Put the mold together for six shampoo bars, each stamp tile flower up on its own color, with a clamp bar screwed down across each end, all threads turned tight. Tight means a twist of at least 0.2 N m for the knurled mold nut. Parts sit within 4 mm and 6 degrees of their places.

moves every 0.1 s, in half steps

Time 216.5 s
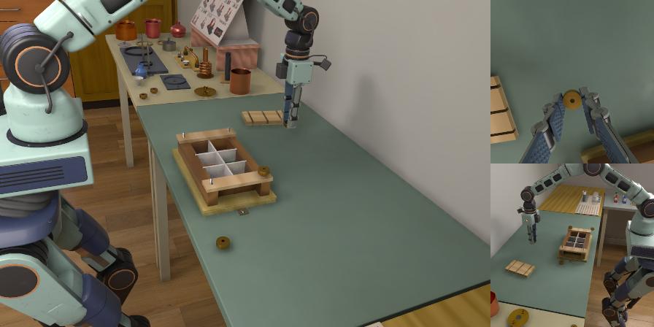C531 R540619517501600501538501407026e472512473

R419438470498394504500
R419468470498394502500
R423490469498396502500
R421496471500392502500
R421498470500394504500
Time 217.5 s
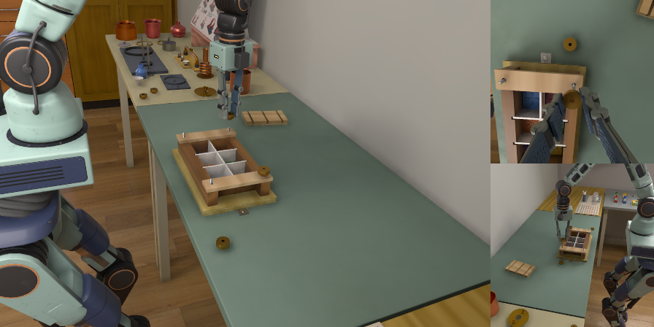C531 R496610500501600500568499574026e452484448

R421498471500394502500
R423500471500396502500
R423500471500396502500
R427500473500400502500
R440500477500418502500
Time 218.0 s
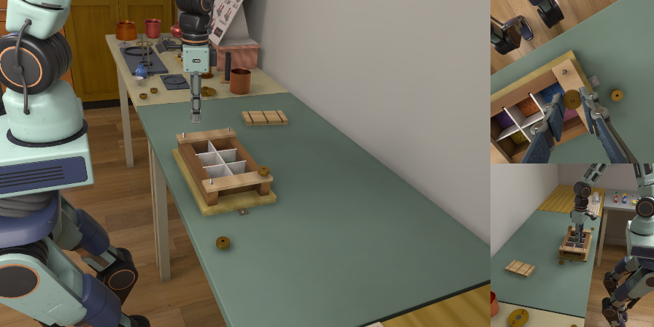C531 R475610492501600501476499597026e441478439

R459500485500444502500
R479500491500470502500
R492500497500490502500
R498500500500498500500
hold
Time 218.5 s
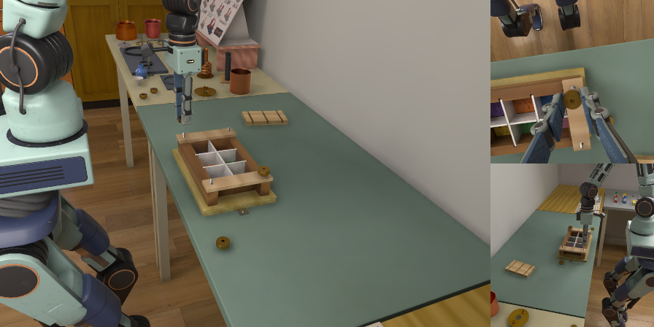C531 R469610490500600501451499587026e437477438

R500498500
hold
R502500500
R500504502
R500510502
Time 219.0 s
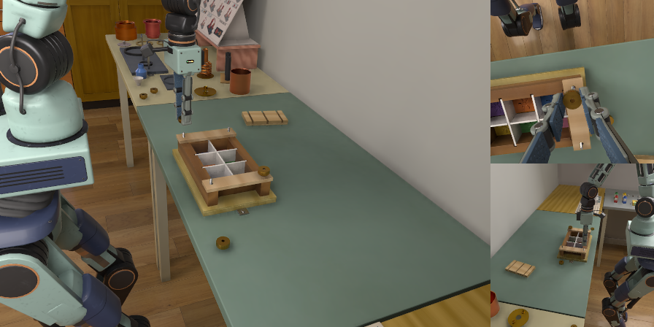C531 R469610490500600501451500587026e438477438

R500520502500498500500
R500528502500494500500
R500526500500474500500
R498520500500454500500
R500514500500440500500
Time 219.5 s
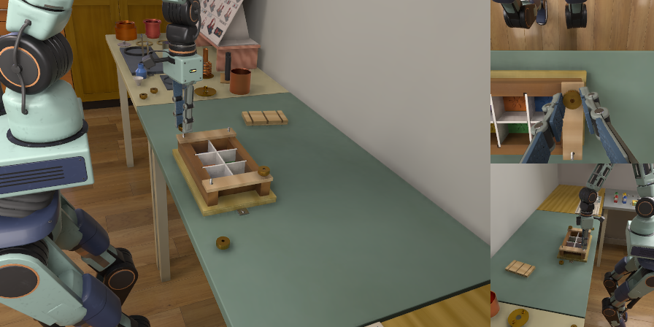C531 R469616490500600500439500579026e445480439

R500508500500440500500e535514478
R500504500500458500500e531514473
R500502500502478500500
hold
R500500500500498500500
